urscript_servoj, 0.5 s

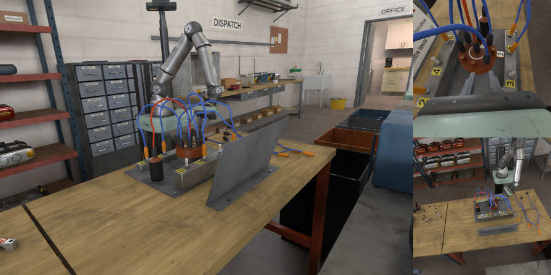R joints -30 32 -22 130 -64 38 146, 447 -87 148, 15 -70 -70, -97 -22 2, 30. Torso joints 590. Base. Camera 1258 -888 444, -66 69 -29, 73 68 -5
servoj([-0.5282, 0.5607, -0.3917, 2.2703, -1.1185, 0.6679, 2.5436])
rq_move(185)
set_torso([0.590])
set_base([0.000, 0.000, 0.0000])

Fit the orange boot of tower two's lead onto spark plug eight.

servoj([-0.3272, 0.5643, -0.2081, 2.1832, -0.8976, 0.4428, 2.2548])
